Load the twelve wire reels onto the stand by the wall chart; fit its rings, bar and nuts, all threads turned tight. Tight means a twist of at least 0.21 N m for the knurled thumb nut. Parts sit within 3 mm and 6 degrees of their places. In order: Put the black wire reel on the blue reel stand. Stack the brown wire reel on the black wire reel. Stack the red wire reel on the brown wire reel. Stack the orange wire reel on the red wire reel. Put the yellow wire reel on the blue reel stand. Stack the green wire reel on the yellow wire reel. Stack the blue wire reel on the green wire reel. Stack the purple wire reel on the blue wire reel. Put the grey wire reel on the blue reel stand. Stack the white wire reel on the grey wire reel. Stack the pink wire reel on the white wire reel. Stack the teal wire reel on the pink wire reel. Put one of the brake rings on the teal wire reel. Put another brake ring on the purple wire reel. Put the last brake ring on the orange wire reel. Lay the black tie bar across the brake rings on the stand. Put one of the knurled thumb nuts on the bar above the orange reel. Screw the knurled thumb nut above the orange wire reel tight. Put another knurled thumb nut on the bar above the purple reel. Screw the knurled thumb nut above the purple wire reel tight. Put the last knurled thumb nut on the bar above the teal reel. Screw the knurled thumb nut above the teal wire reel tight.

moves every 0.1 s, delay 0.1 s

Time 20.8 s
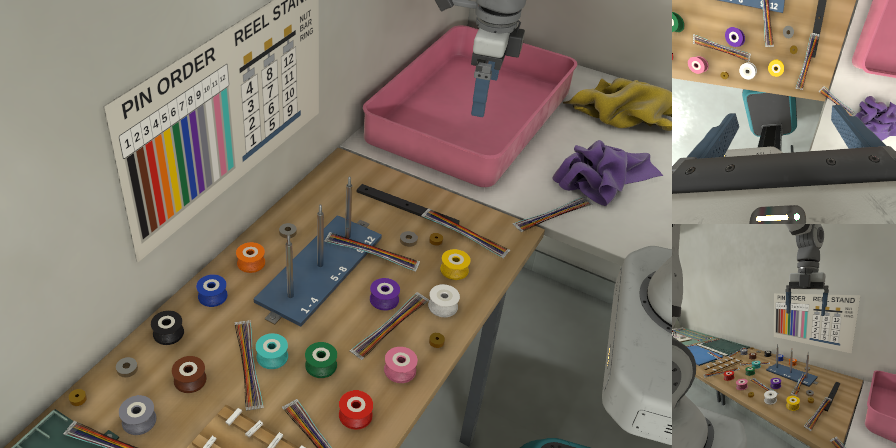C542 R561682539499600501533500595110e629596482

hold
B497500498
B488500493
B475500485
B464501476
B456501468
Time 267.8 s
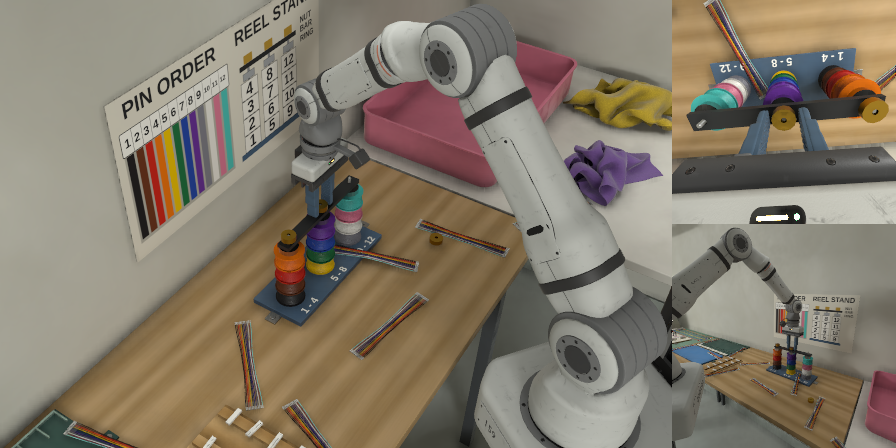C542 R492739532499600501446500416034e539625474

R500500500500440500500
R500500500500439500500
R500500500500439500500
R500500500500440500500
R501500500500440500500
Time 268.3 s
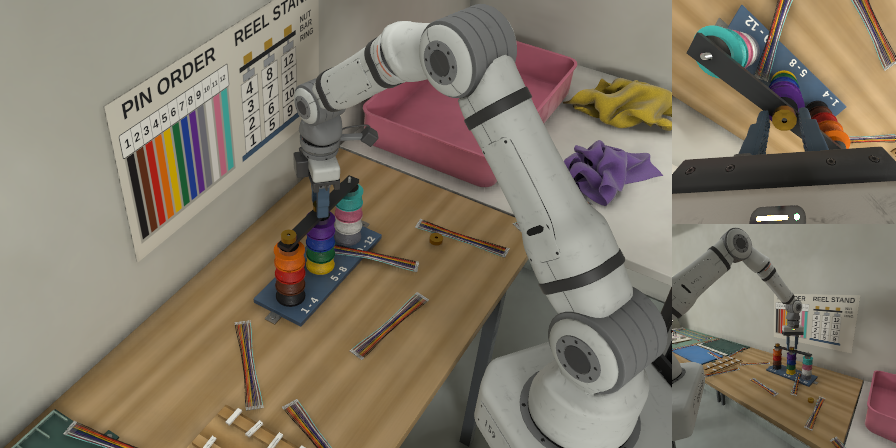C542 R492739532499600501552501414034e539625474

R501500500500440500500
R500500500500439500500
R500500500500439500500
R500500500500439500500
R500500500500440500500
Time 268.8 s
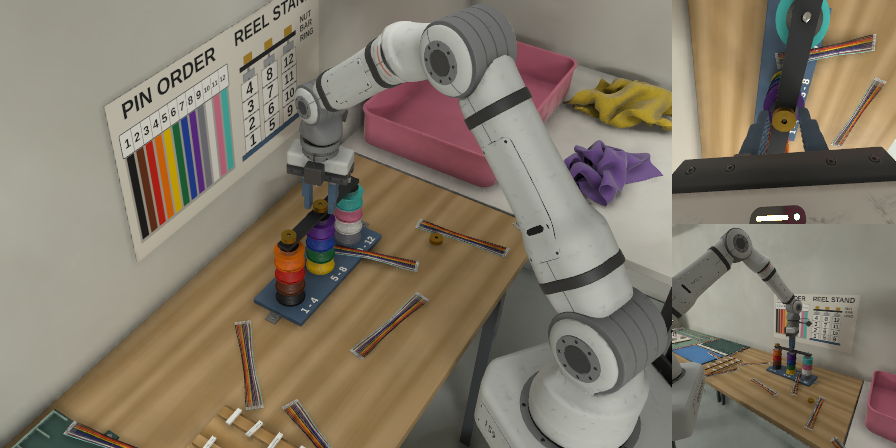C542 R492739532499600500600501491034e539625474

R500499500500440500500
R500500500500439500500
R500500500500439500500
R500500500500439500500
R500499500500439500500
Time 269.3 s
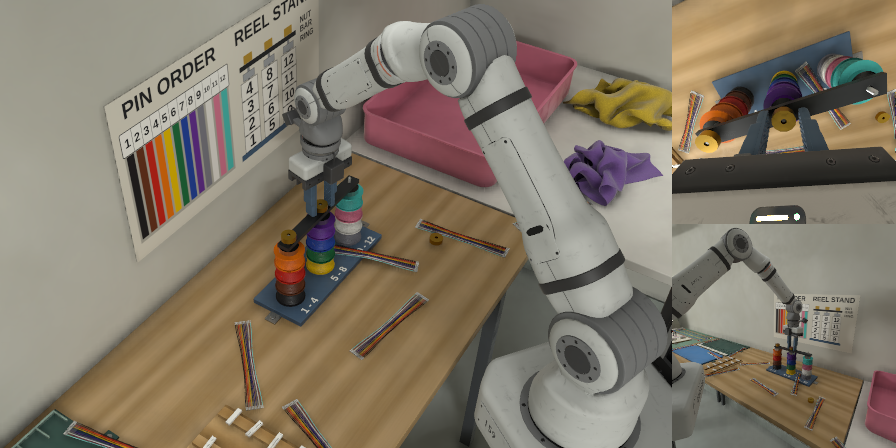C542 R492739532499600500558500582034e539625474

R500499500500439500500
R500500500500440500500
R500500500500440500500
R500500500500440500500
R500499500500439501500
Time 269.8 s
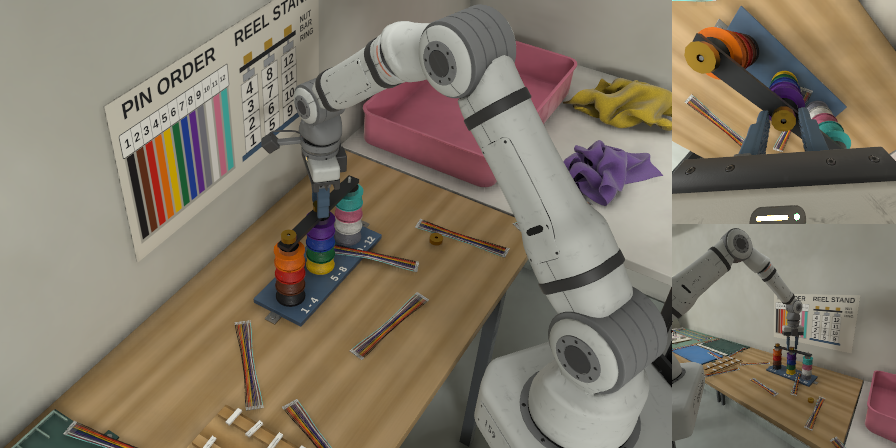C542 R492739532500600500458500591034e539625474

R500500500500439501500
R500500500500439500500
R500500500501440500500
R500500500500443500500
R500500500500463500500
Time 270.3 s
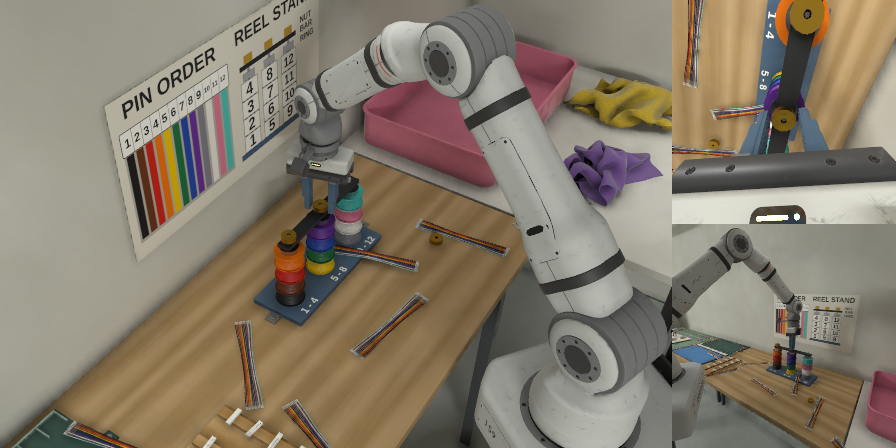C542 R492739532500600501400500500034e539625474

R500500500500484500500
hold
R500499500500500500480
hold
R500500500
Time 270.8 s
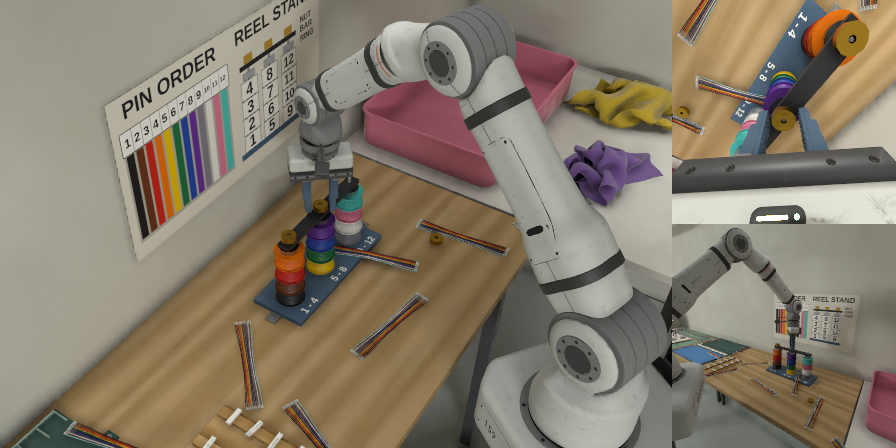C542 R492739532500600500401500486034e539625474

hold
hold
hold
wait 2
R500500500500522500500
R500500500500543500500
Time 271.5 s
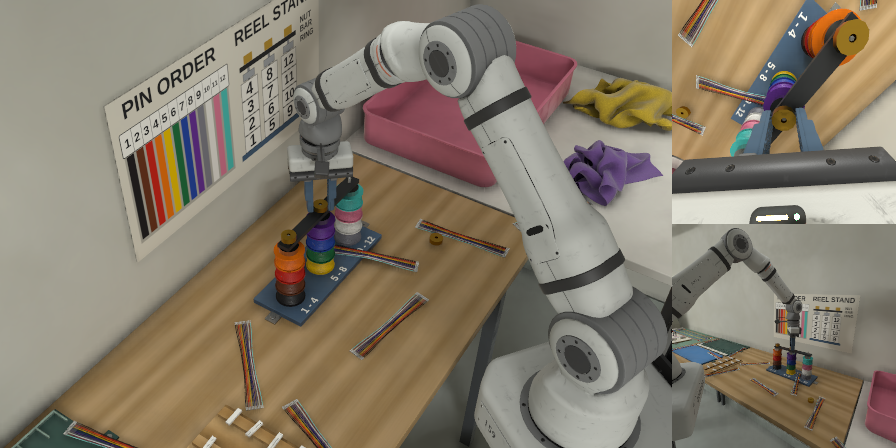C542 R492739532500600500401500487027e539625474

R500500500500555500500
R500500500500555500500
R500500500500556500500
R499500500500556500500
R499500500500556500500
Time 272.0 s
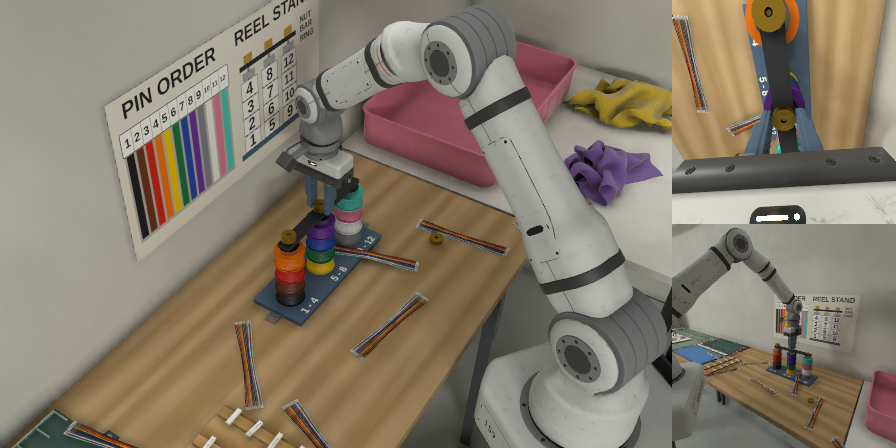C542 R492739532499600500431500572027e539625474

R499500500500556500500
R499500500500556500500
R499500500500556500500
R499500500500556500500
R499500500500556500500
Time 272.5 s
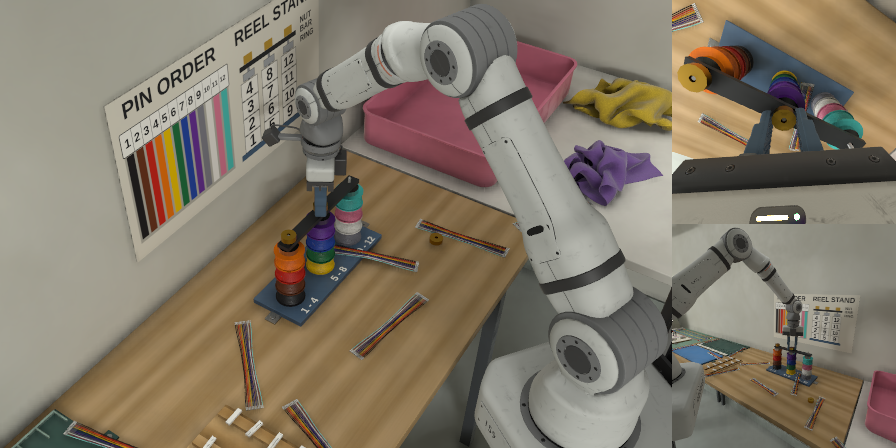C542 R492739532499600500520500598027e539625474

R499500500500556500500
R499500501500555500500
R499500501500555500500
R499500501500556500500
R499500501500556500500
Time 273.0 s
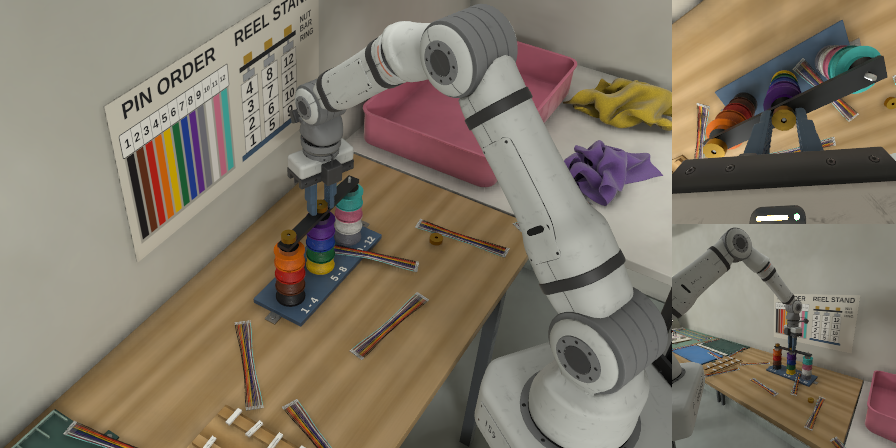C542 R492739532499600501592501540027e539625474

R500500501500554500500
R500499501500542500500
R500499501500530500500
R500499501500522500500
R500499501500520500500
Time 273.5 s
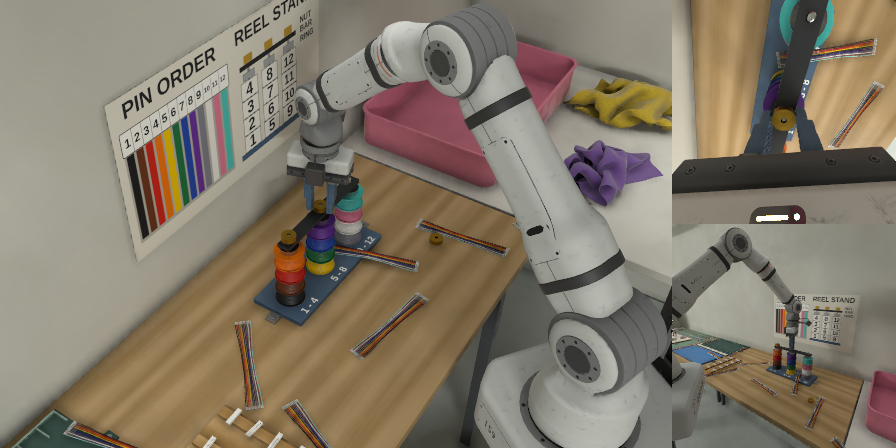C542 R492739532499600501595501468027e539625474

R500499501500520500500
R500499501500520500500
R500499501500521500500
R500499501500520500500
R500499500500516500500
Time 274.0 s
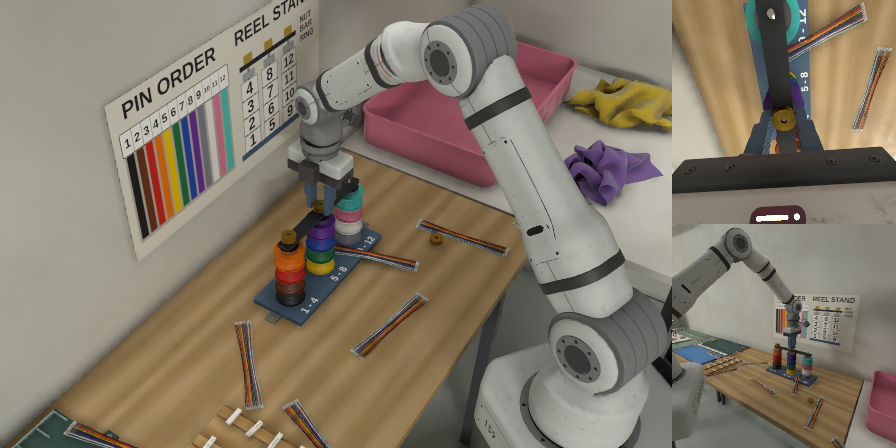C542 R492739532499600501578501438027e539625474

R500499500500511500500
R500500500500508500500
R500500500500507500500
R500500500500506500500
R499500500500507500500
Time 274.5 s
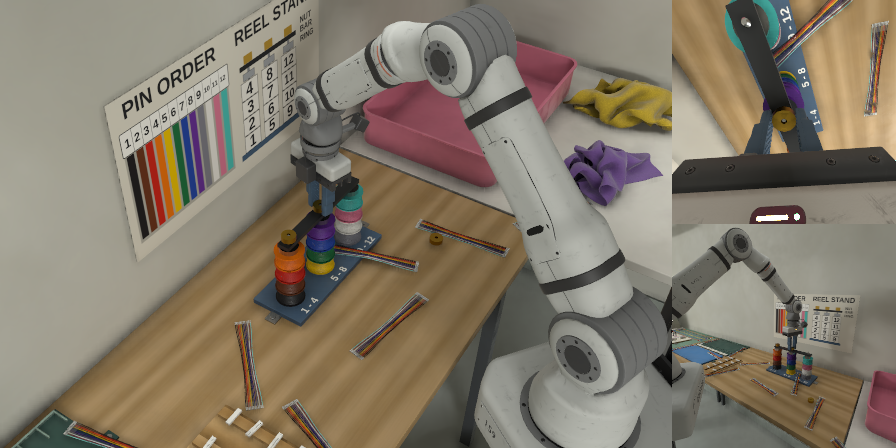C542 R492739532499600501566501425026e539625474

R500500500500512500500
R500500500500517500500
R500500500500519500500
R500500500500520500500
R500500500500496500500
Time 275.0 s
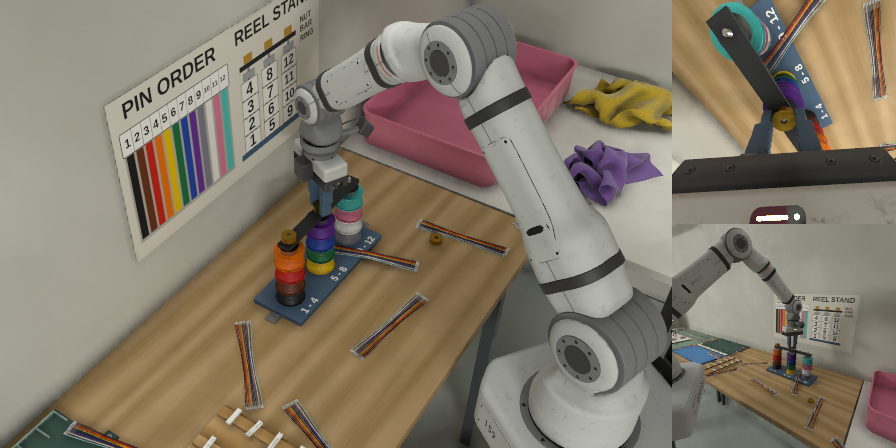C542 R492739532499600501546501411025e539625474

hold
hold
hold
hold
R500500500500504500500
R500500500500507500500
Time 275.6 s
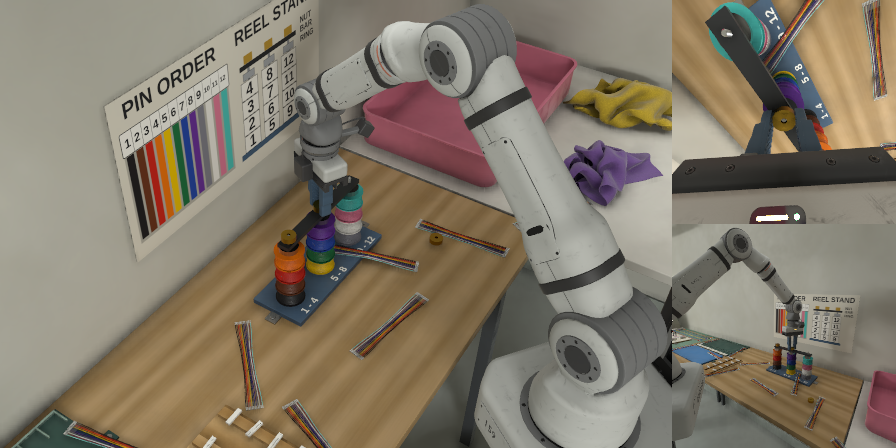C542 R492739532499600501552501414025e539625474

R500500500500507500500
hold
hold
R500500500500502500515
hold
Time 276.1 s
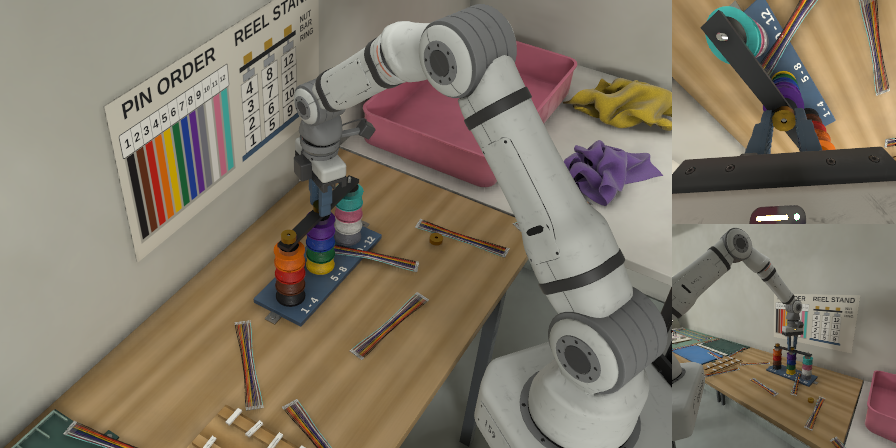C542 R492739532499600501547501411025e539625474

hold
hold
hold
hold
R500498500
R500491500500498500500
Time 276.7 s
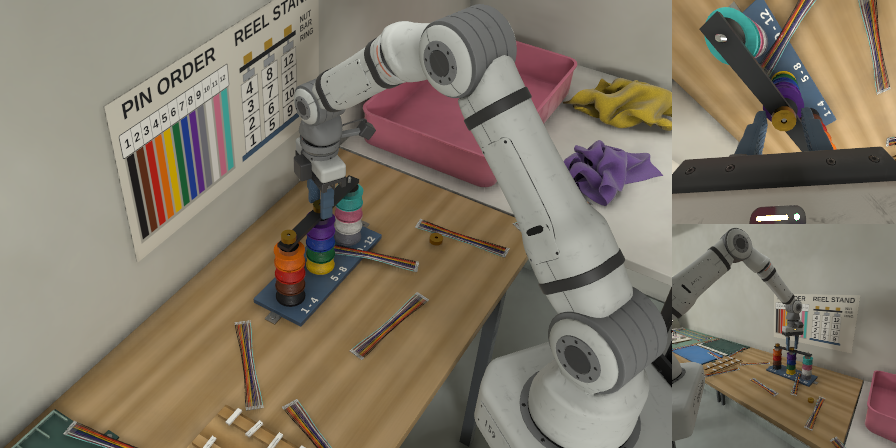C542 R492739532499600501545501411040e539625474

R502483501500496500500
R509477503500493500500
R518478506500490500500
R531491512500488500500
R542508515500487500500
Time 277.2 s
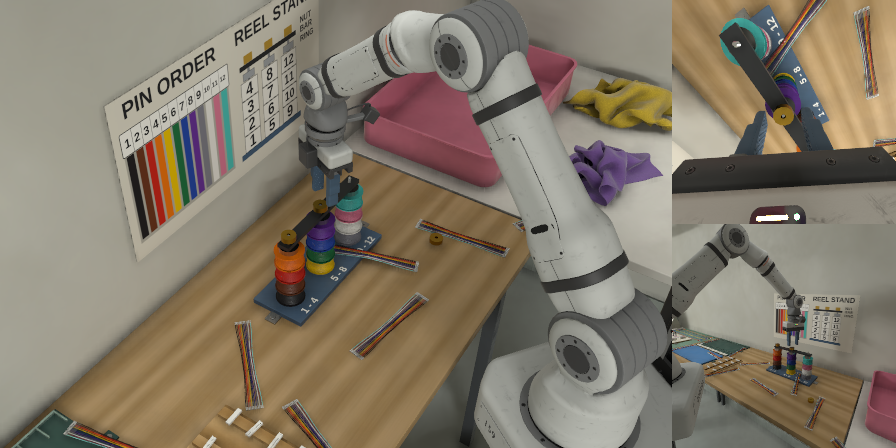C542 R497730534499600501555501417040e545620472

R547522517500486500500
R546529517500486500500
R544532516500487500500
R543532516500487500500
R544532516500487499500
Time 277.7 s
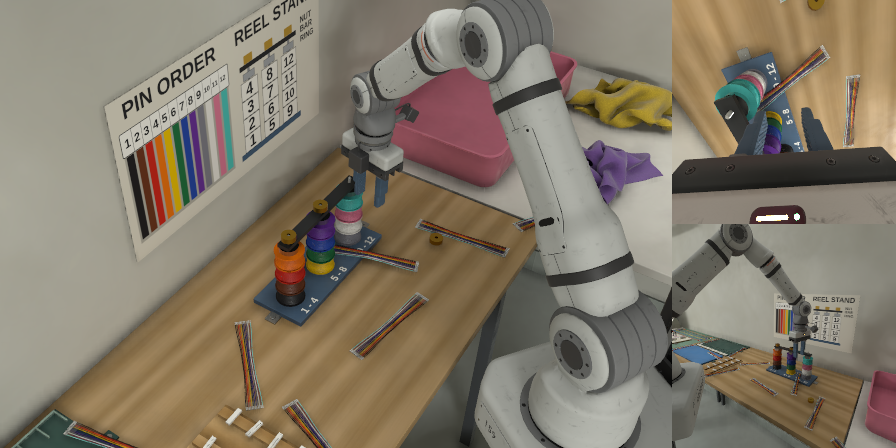C542 R519743542499600501573501431040e553623481

R544532516500487499500
R544532516500487500500
R543531515500487500500
R542531515501487500500
R538531514501487500500
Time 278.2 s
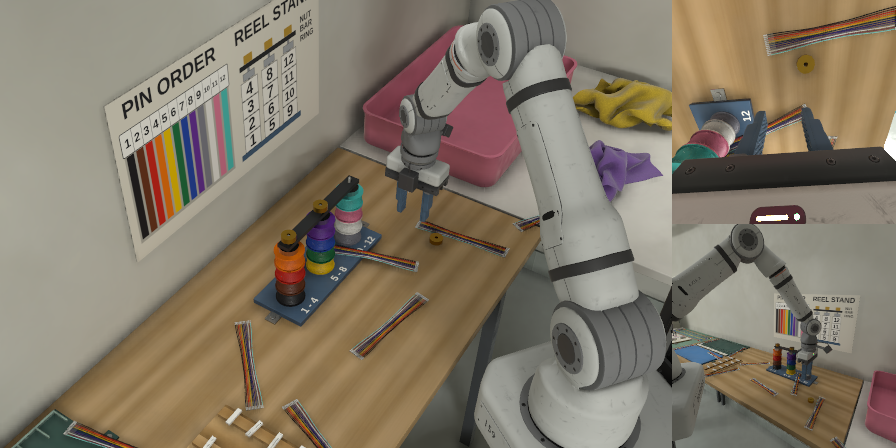C542 R541759550499600500587501450040e562632493

R527529510500490500500
R515524505500492499500
R505516502
R501507500
hold
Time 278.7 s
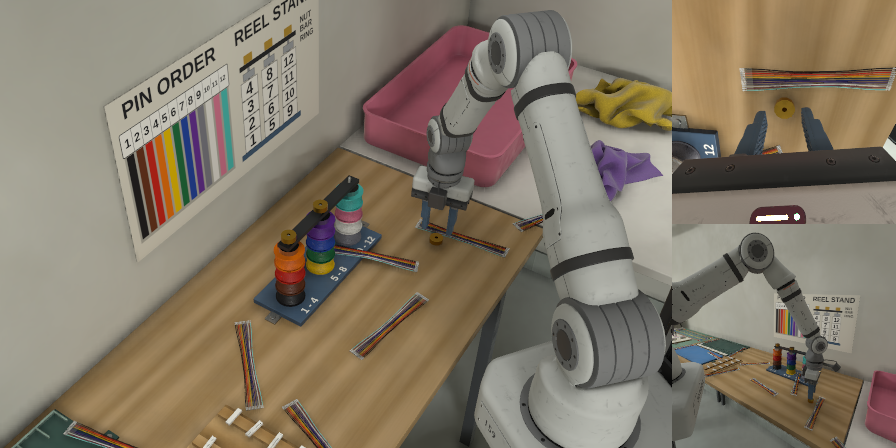C542 R551771553500600500593500463040e565638499

R499500500
R499500500500499500500
hold
hold
hold
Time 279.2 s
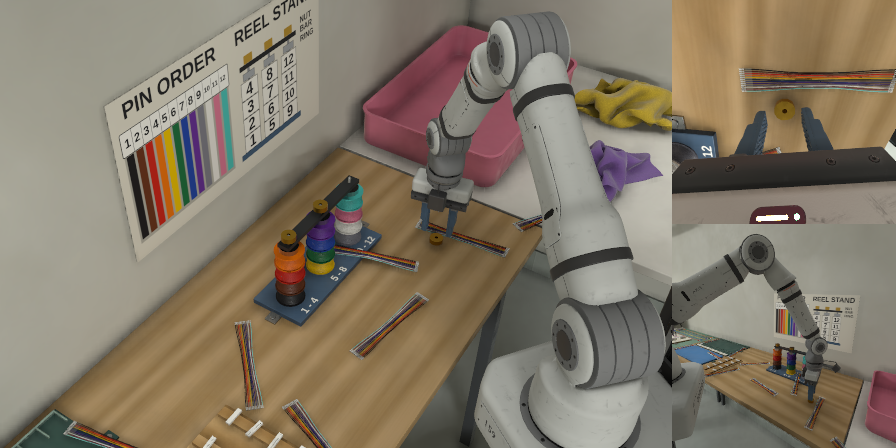C542 R551771553500600501593500463040e565638499

R500508500500501500500
R501515500
R501519500
R501516500
R500510499
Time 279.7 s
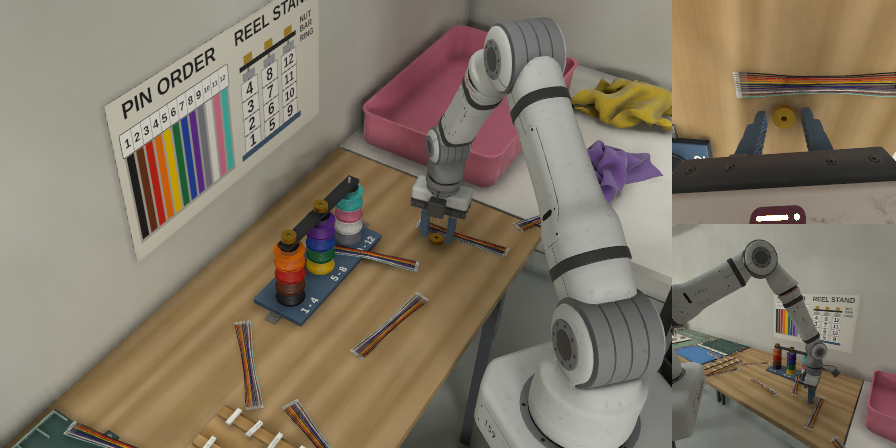C542 R551777553500600500593500462040e564643501

hold
hold
R500500500500500500479
R500500500
hold
hold
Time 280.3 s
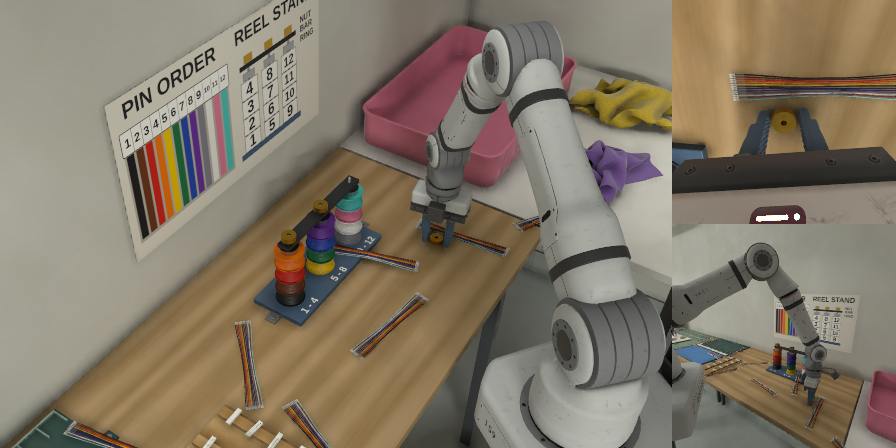C542 R551778553500600501593500462026e564643502

hold
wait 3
R500496500500496500500
R500491500500492500500
R500485500500486501500
R500481500500482500500
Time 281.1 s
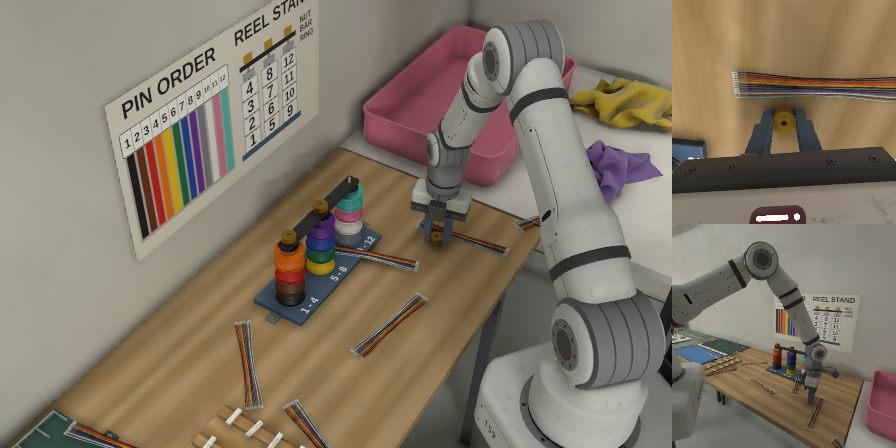C542 R551775553500600501596501472025e564641501

R498479500500480500500
R496479500500479500500
R492482500500479500500
R490483500500479500500
R487484500500480500500
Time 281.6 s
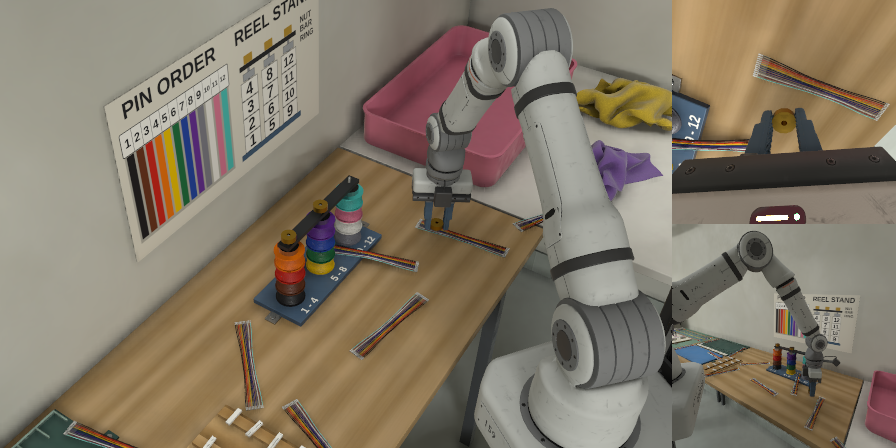C542 R549766553500600501600500504025e564635496

R485484501500480500500
R485484500500479500500
R485485500500479500500
R485485499500479500500
R485485500500479500500
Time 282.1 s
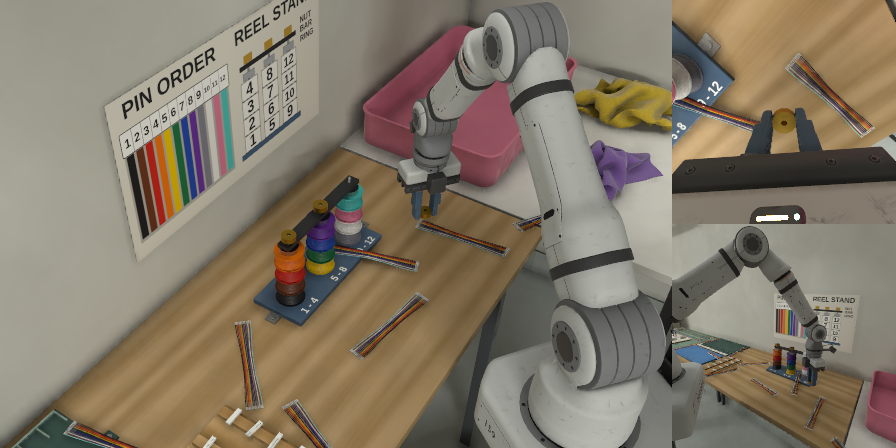C542 R542759553500600501592500539025e561632493

R485484500500479500500
R485484500500480500500
R485484500500480500500
R485485500500479500500
R485485500500479500500
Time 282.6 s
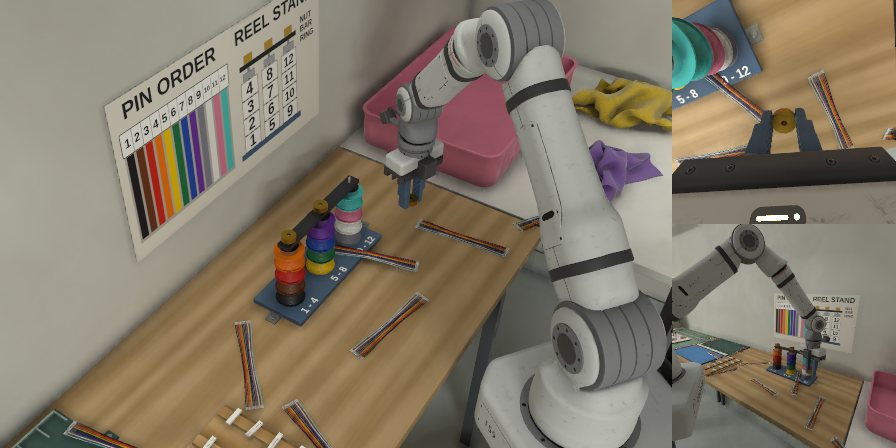C542 R534751553500600501572500569025e558629489

R485485500500479500500
R485484500500480500500
R486484500499480500500
R485484500500479501500
R485485500500479501500
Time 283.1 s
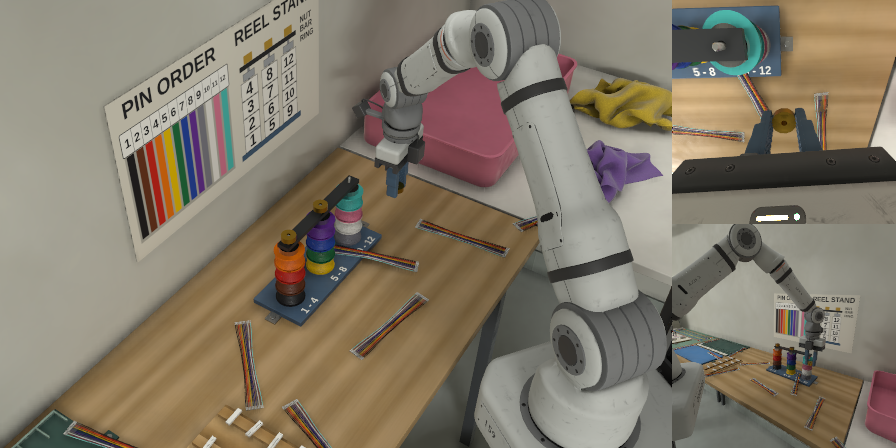C542 R527743553500600500543500590025e556627486

R485485500500479500500
R485485500500480500500
R485485500500479500500
R486485500500479500500
R486484500500479500500
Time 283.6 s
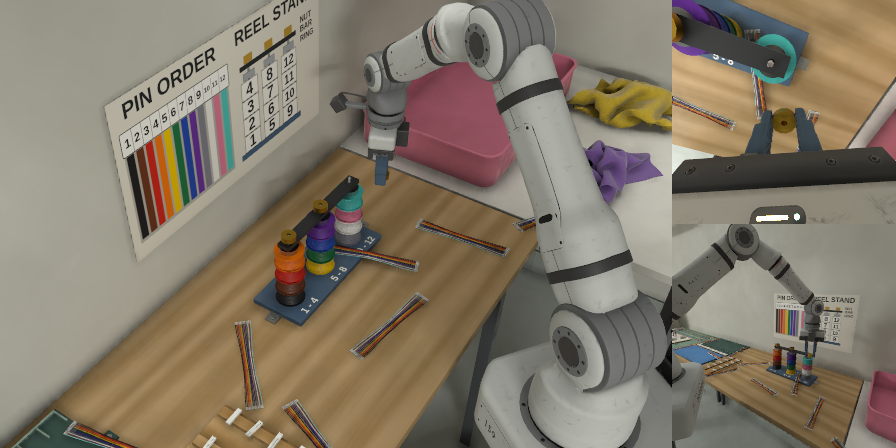C542 R519736553499600500507500600025e553626484

R485485500500480500500
R484485500500480500500
R485486500500480500500
R484489500500479500500
R483493500500480500500
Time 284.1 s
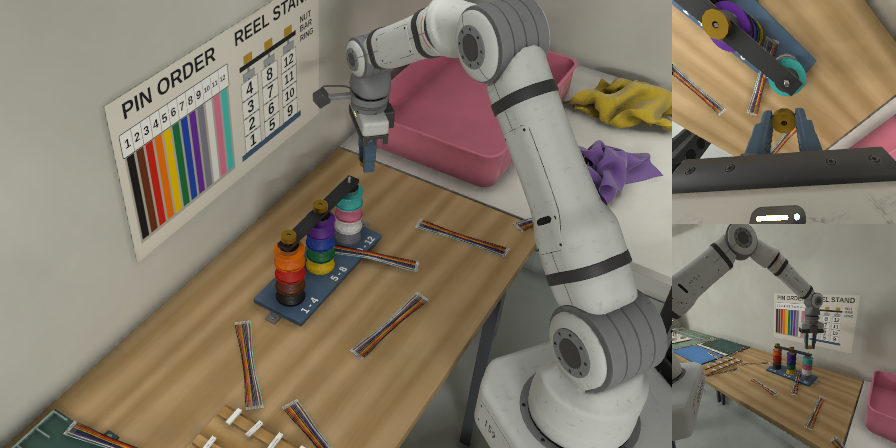C542 R512728553500600500472500596025e550625482

R484498500500483500500
R487500500500486500500
R492500500500491501500
hold
hold
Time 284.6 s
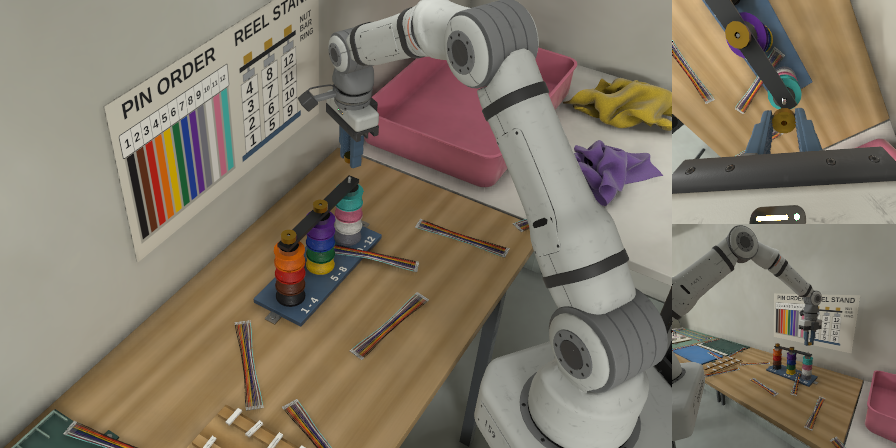C542 R505727553499600500449499586025e548627482

R500500500
hold
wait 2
R500509500
R500518499
R500523499500500499500
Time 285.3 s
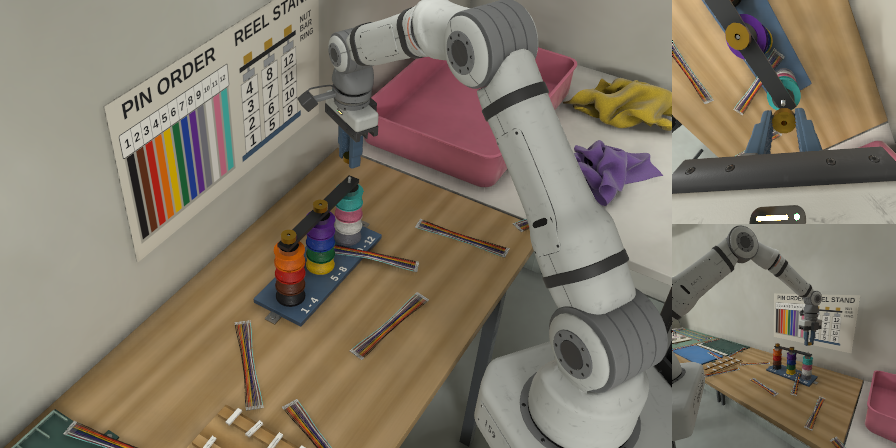C542 R505730553499600500450499586025e547628483

R500519500
R500514500
R500510500
R500507500
R500505500
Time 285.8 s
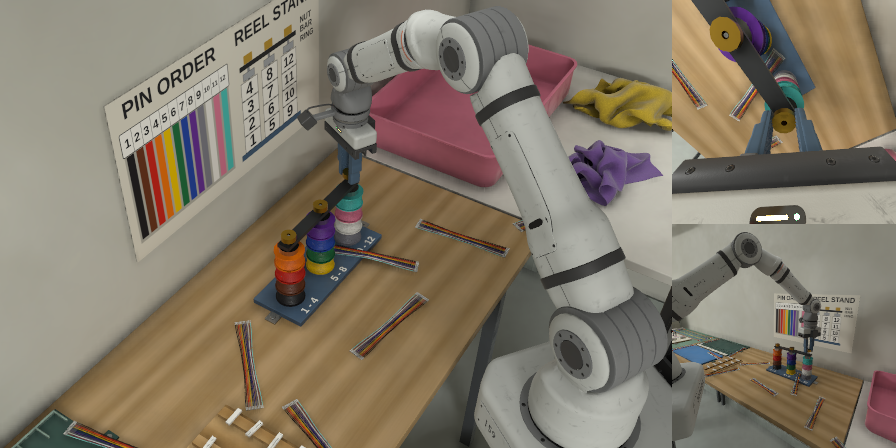C542 R505738553500600500450500586025e546631485

R500503500
hold
hold
R500501501500522500500
R500501501500544500500
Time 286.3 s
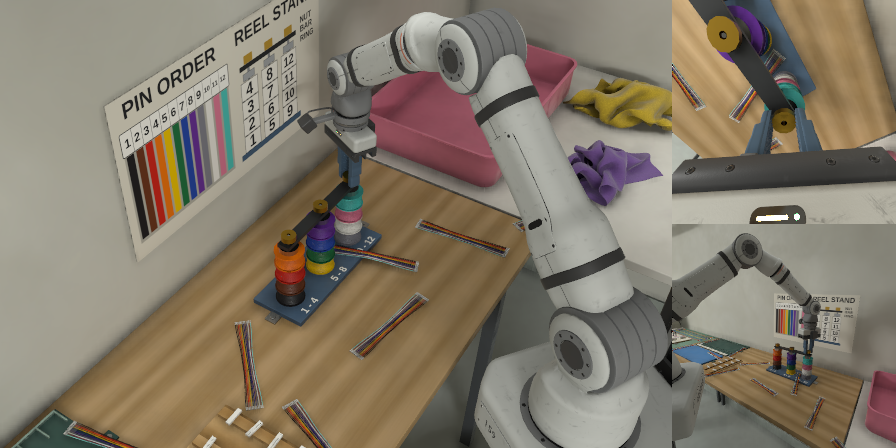C542 R505739553500600500457500590025e545631485

R500501501500557500500
R500501500500558500500
R500501500500559500500
R500501500500559500500
R500501500500558500500
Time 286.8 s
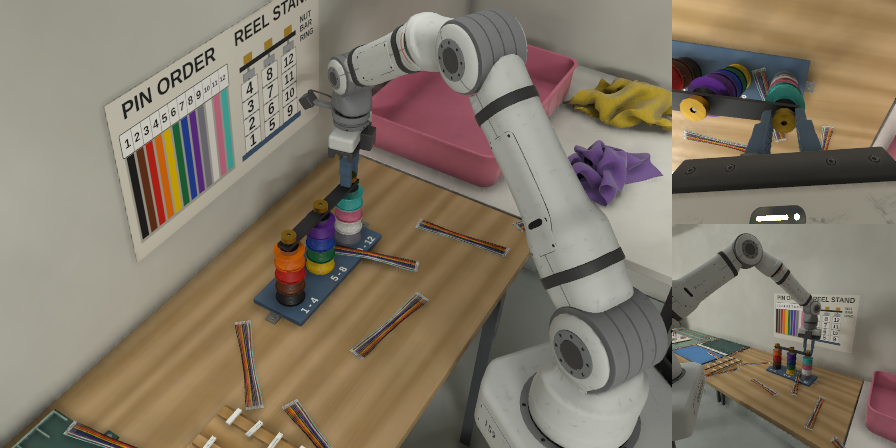C542 R505739553499600500553500585025e546631485

R500500499500558500500
R500500499500558500500
R500500499500558500500
R499500499500558500500
R499500499500558500500
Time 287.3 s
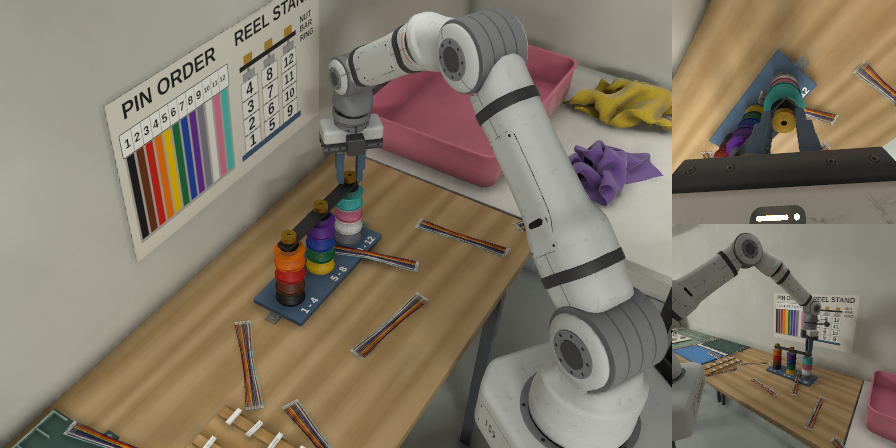C542 R506739553499600501600501491025e546631485

R499500499500558500500
R499500499500558500500
R499500499500558500500
R498500499499558500500
R498500499499558500500
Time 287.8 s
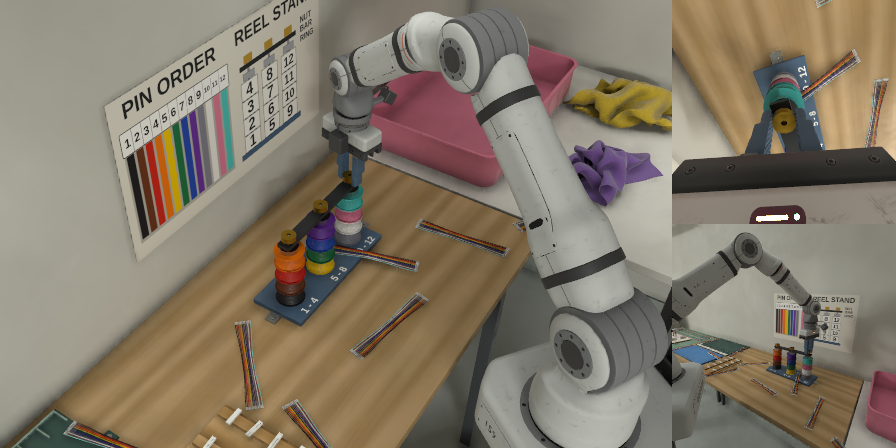C542 R506739553499600501555501417025e546631485

R498500499500559500500
R498500500500558500500
R498500500500558500500
R498500500500558500500
R498500500500555500510
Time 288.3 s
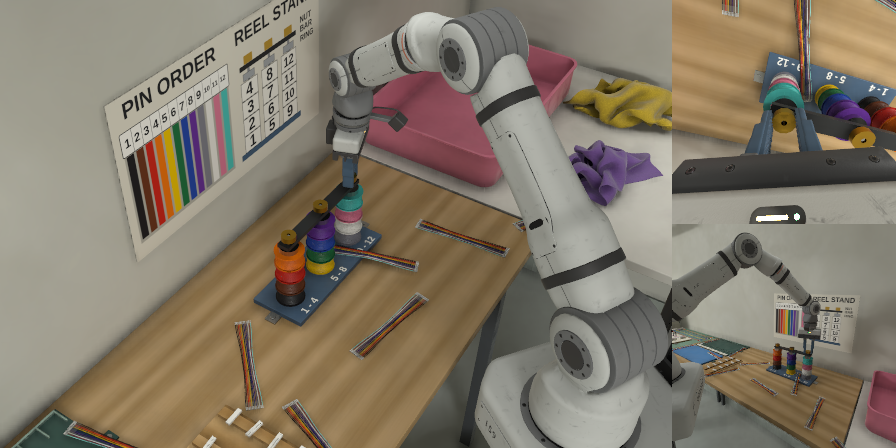C542 R506739553500600501459501409025e546631485

R498500501500536500509
R498500500500515500500
R500500500
hold
hold
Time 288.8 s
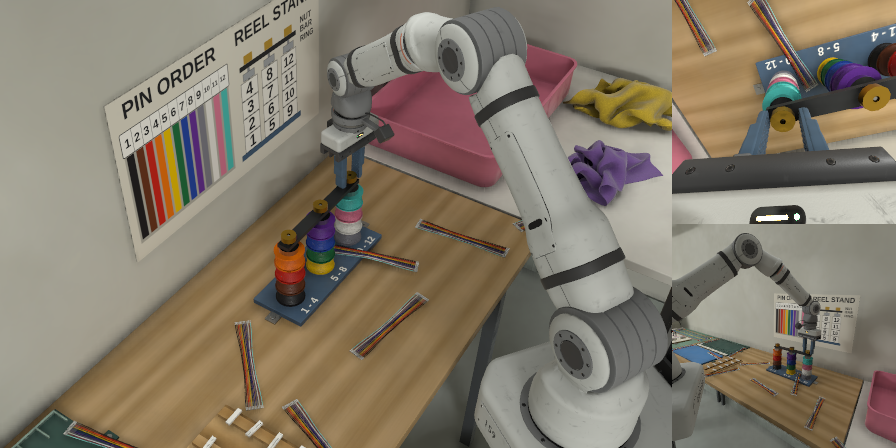C542 R505739553500600501432500426034e545631485

hold
R500500500500477500500
R500500500500454500500
R500500500500440500500
R500499500500439500500
R500499500500439500500
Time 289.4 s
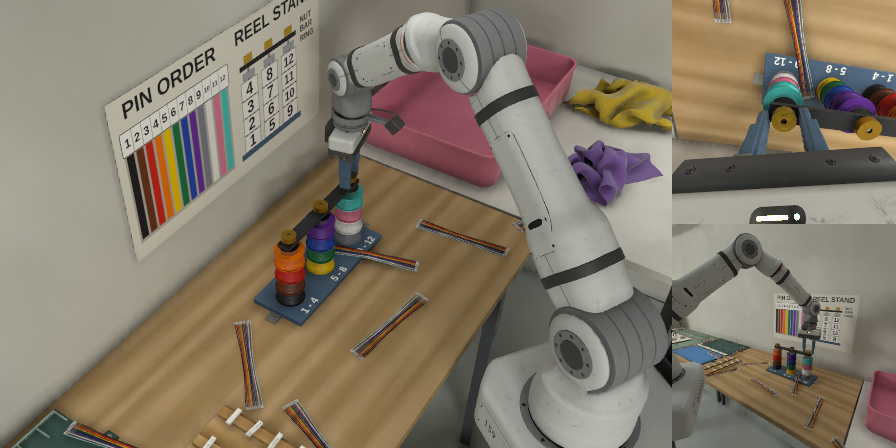C542 R505739553499600501487501401034e546631485

R500500500500440500500
R500500500499440500500
R500500499499439500500
R500500500500439500500
R500500500500439500500
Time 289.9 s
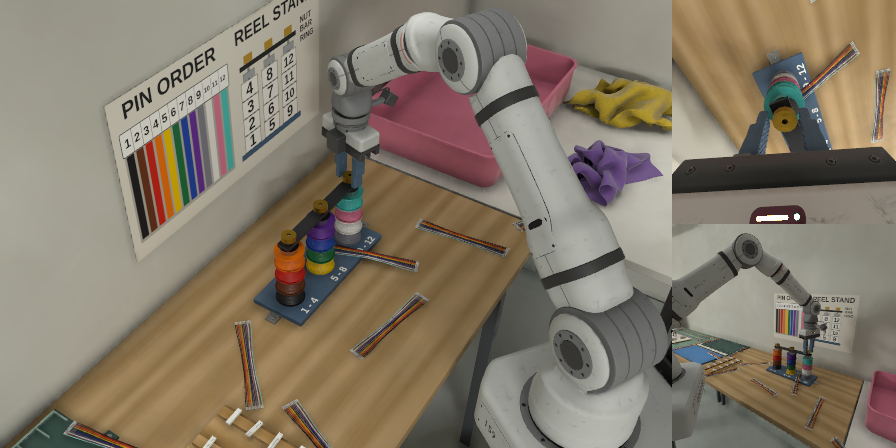C542 R505739553499600500579501439034e546631485

R500500500500440500500
R500500500500440500500
R500500500500440500500
R500499500500439500500
R500500500500439500500
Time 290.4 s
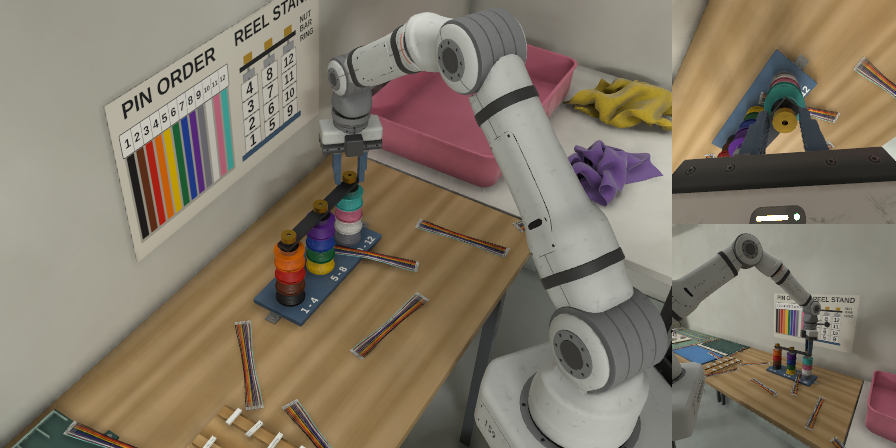C542 R505739553500600500593500537034e545631485

R500500500500439500500
R500500500500439500500
R500500500500440500500
R500500500500440500500
R500500500500439500500
